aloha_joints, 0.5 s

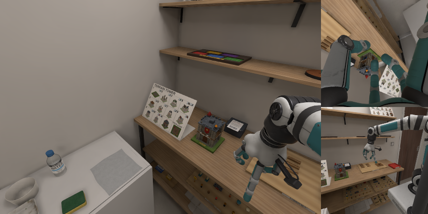R joints -37 -6 106 -1 67 -52, 435 281 324, 20 13 -97, -1 99 13, 33, tips 0 -27 146, 114 -37 129, 13 19 146, -13 19 146, -114 -37 129. Torso joints 624. Base. Head 47 32. Camera 1 254 742, 57 62 -53, 74 -68 0
[-0.650, -0.107, 1.842, -0.021, 1.161, -0.914, 0.21, 0.000, -0.027, 0.146, 0.114, -0.037, 0.129, 0.013, 0.019, 0.146, -0.013, 0.019, 0.146, -0.114, -0.037, 0.129, 0.624, 0.000, 0.000, 0.000, 0.826, 0.560]

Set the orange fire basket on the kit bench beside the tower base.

[-0.652, -0.104, 1.839, -0.022, 1.161, -0.913, 0.19, 0.000, -0.025, 0.146, 0.112, -0.036, 0.129, 0.014, 0.019, 0.147, -0.014, 0.019, 0.147, -0.112, -0.036, 0.129, 0.624, 0.020, 0.019, 0.000, 0.826, 0.560]
